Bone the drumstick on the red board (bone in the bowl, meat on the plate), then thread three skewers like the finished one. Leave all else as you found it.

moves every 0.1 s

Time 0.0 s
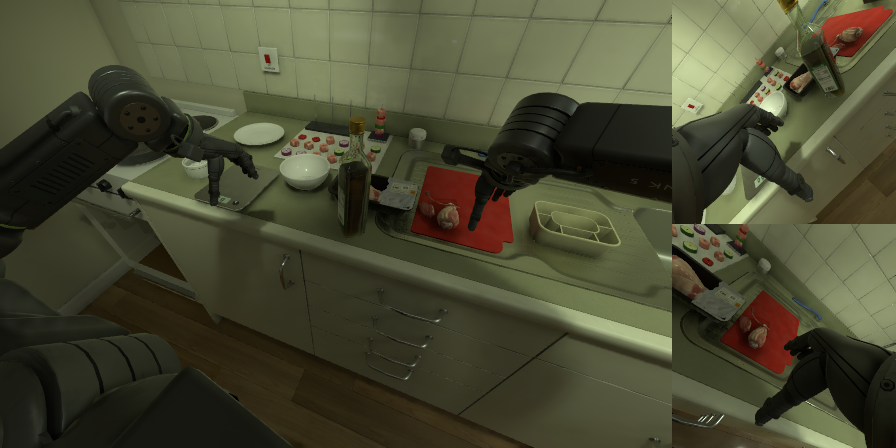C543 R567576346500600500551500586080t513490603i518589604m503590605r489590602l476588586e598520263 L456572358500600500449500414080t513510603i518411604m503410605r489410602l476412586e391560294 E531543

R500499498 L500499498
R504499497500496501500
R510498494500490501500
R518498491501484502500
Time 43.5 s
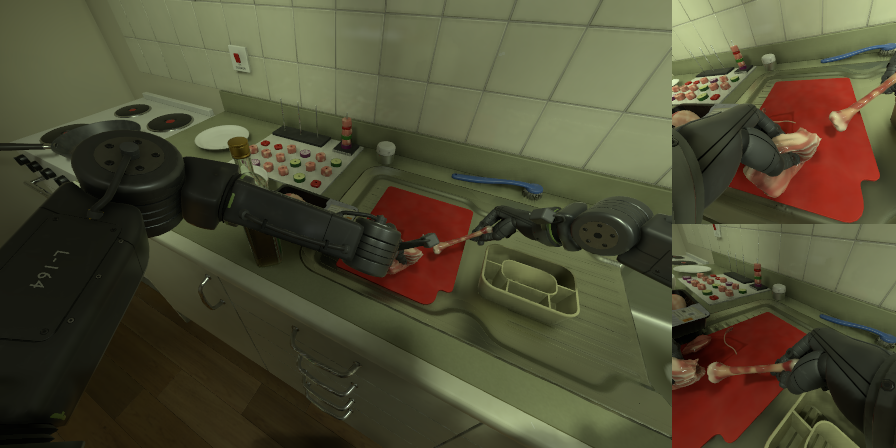C544 R576599348446584505510500600000t512540601i520539604m504530598r491536547l482535543e631556255 L537607343547588505510501400003t515475604i519458606m504460606r489461602l476460591e447543315 E501544

R503493499 L494495498
hold
R500497499
L498499499
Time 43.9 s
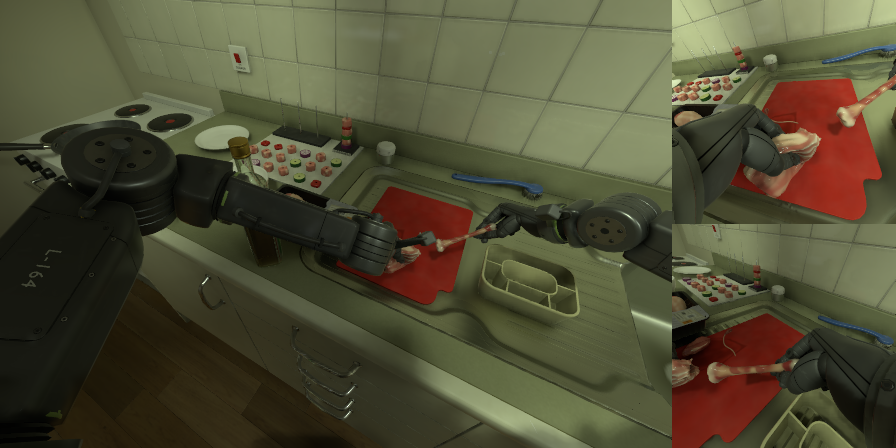C544 R577597348446584505510500600000t512540601i520539604m504530598r491536547l482535543e631556254 L536606342547588505510501400003t515475604i519458606m505460606r489461602l476460591e446542315 E501544

Rt505526485i490479487
hold
R499497499t505524486i491481488m500496497 L499497499
R499490499t505522488i492483490m500498498 L500484500e501487498
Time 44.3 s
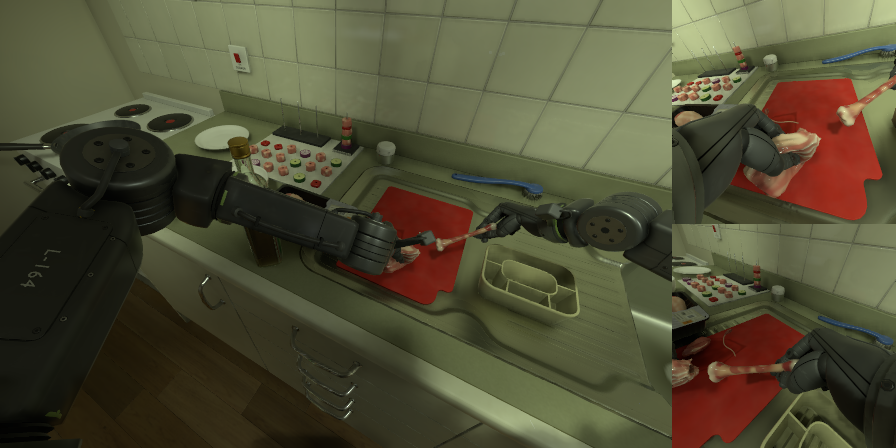C544 R577597348446584505510500600000t512540601i520538604m504530598r491536547l482535543e631556254 L535605343547588505510500400003t515475604i519458606m505460606r489461602l476460591e445542314 E501544

R499480500t504520490m500499499 L500467501e499478496
R497469501500501499500t504516493i493485492m500501500 L501450502e498470494
R496461502500502498500t502507498i495488494m500503502l500501500 L501441503e496467492
R494457505500503498500t501500500i496490495m501506504r500501499 L500437504e496465490
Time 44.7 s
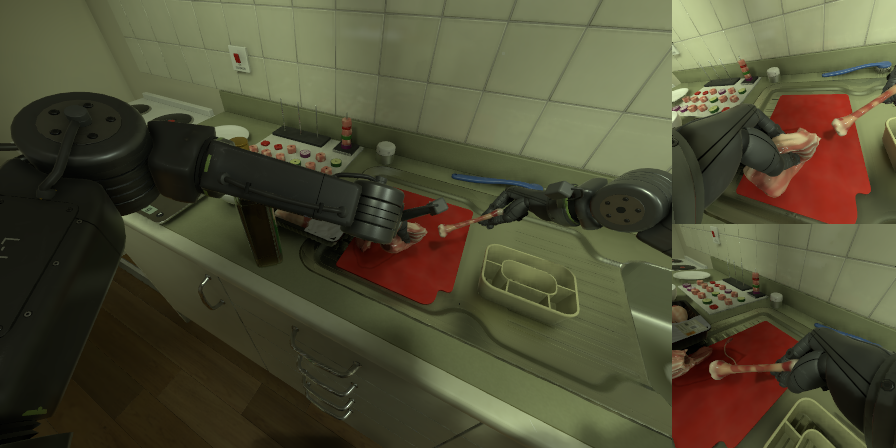C544 R576587349447584506511500599000t512539602i520539605m504531598r491536547l482535542e631554255 L536589344547588505510501400003t515475604i519458606m505460606r489461602l476460591e444533313 E501544

R493457507500504498500t501501500r500501500 L498436506500499500500e496467489
R492457509499505497500i497490495 L494437508500498500500e493470488
R492457510499506497500t502505498i500492496 L489438512500497500500e491473488
R492457510499506496500t502506498i500494498 L480442517500495500500e487477488
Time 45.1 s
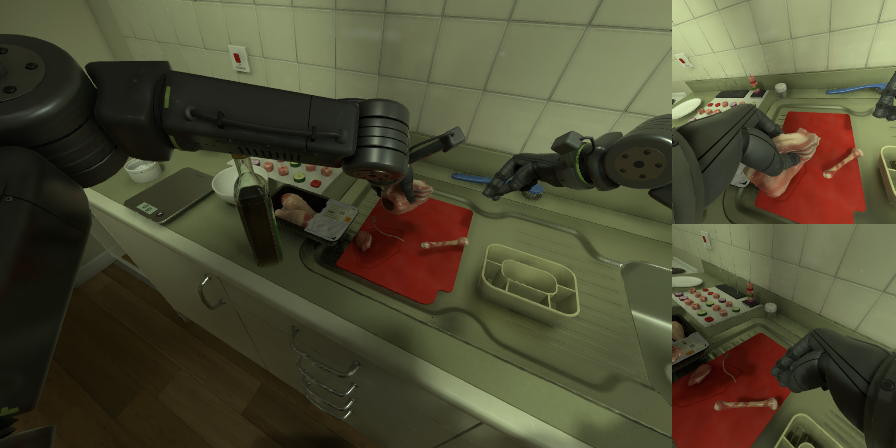C544 R574572352450586508517501598000t512540602i520539604m504532599r491537547l481536542e629552260 L534567348546588506513501401003t515475604i519458606m505460606r489461602l476460591e442522308 E501544

R491457510500505496500t502509497i498495498m501504503e491485523 L473446521500493500500e485481489
R492463508500504497500t502511495i497493497m500502502 L472459520500493499500e486487491
R494477504t503514493i497490495m500501501 L481476513500495500500
Rt503516491i497489494m500500501
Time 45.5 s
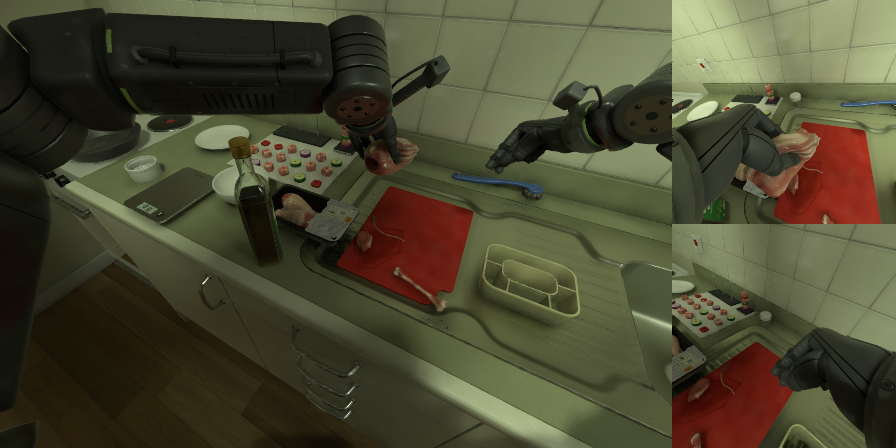C544 R573561355453588510522500598000t512542601i519540605m504532599r491537547l481536542e627547267 L527555354546588509519500402003t515475604i519458606m505460606r489461602l476460591e437516305 E501544

Rt504516491i497489494m500499499
Rt503510495i497493497m500500501r500500499l500500499
Rt501501499i499497499m500504503r500501498 L499499499
Rt500493502i501500500m500508505
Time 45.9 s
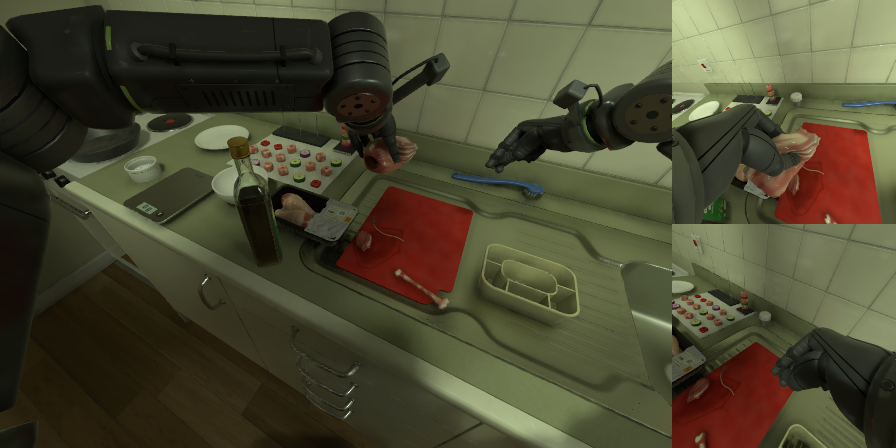C544 R572561355453588510522500598000t512543601i520540605m504532599r491537546l481536542e627547267 L526554354546588510520500402003t515475604i519458606m505460606r489461602l476460591e437516305 E501544

R496501497500501499500t500492502i501501500m499508505r500500501
R491511490498505497500t499488502i502507502m499514506l501499502
R486522482497510494500t498479503i502516503m499523507r500499504l501498505 L499499498
R479533475495514491500t498473502i501521501m499529506r500498506l501497507
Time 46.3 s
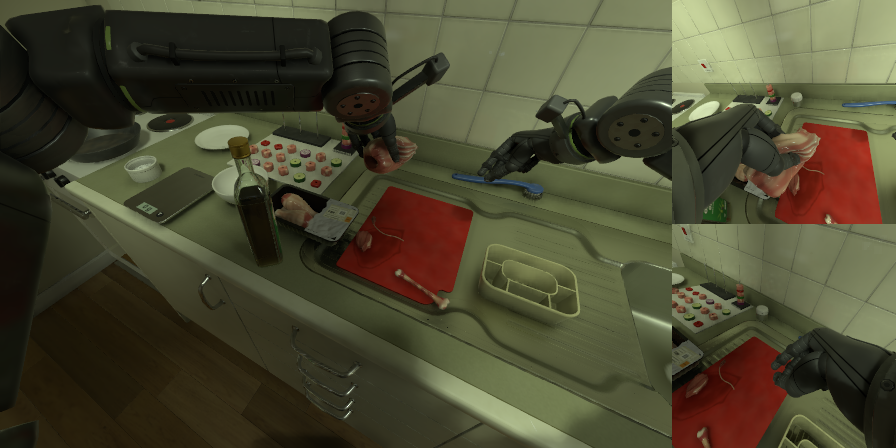C544 R570566352458590511529502596008t512529603i522551607m503548605r491536548l482534545e627547267 L526554354546588510520500402003t515475604i519458606m505460606r489461602l476460591e437516305 E501544

R475538471495517490500t498480501i500518500m501521502
R473541469494518489500t500490500i499510499m501511500e492495516
R472542468494518489500i499504499r500500502e488481521
R472542468494518489500t501499501i499500499l500500501e479457527
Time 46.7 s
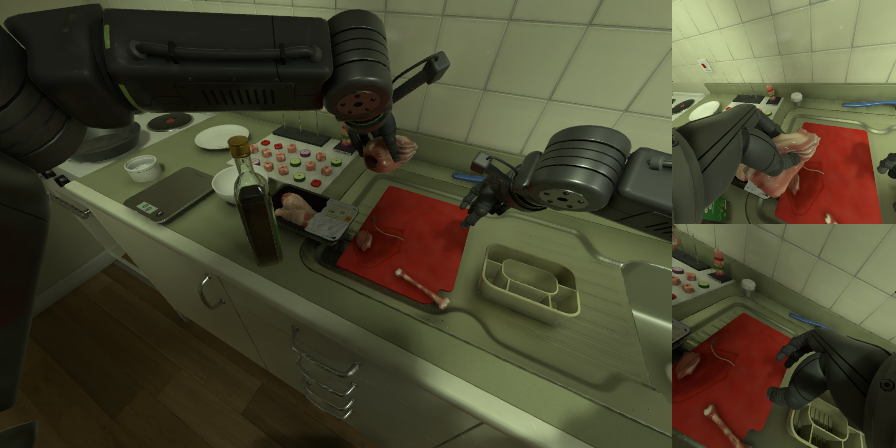C544 R562579343470595513547503588036t511515603i521564606m504563606r492535553l482532549e625546271 L526554354546588510520500402003t515475604i519458606m505460606r489461602l476460591e437516305 E501544

R473542469494518489500m501501500r500500502e469441533
R478542471495517489500i499499499m501500499l500500501e460441537
R482543473495515490500e453452539
R486543478496512493500i499500500r500499501e453467537
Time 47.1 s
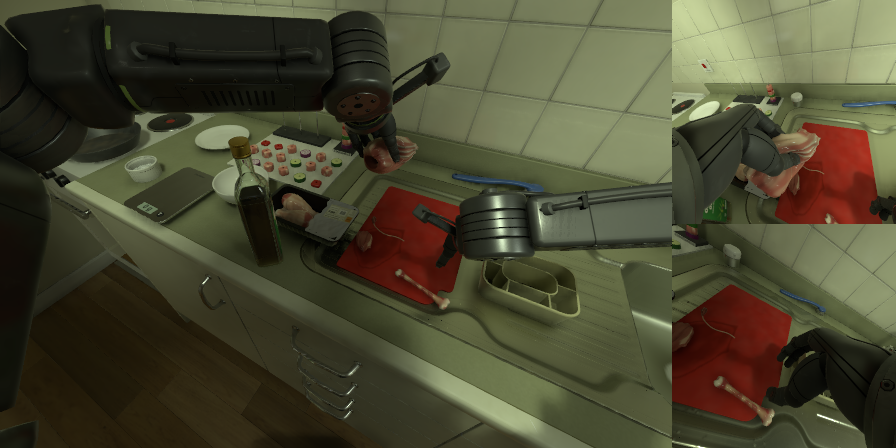C544 R554596332486598511565500576036t512515604i520563605m505563605r492535554l482532550e613528283 L526554354546588510520500402003t515475604i519458606m505460606r489461602l476460591e438516305 E501544

R489541483497508495500e458480533
R492536487e469495526
R495531490499502499500e480506520
R497520493
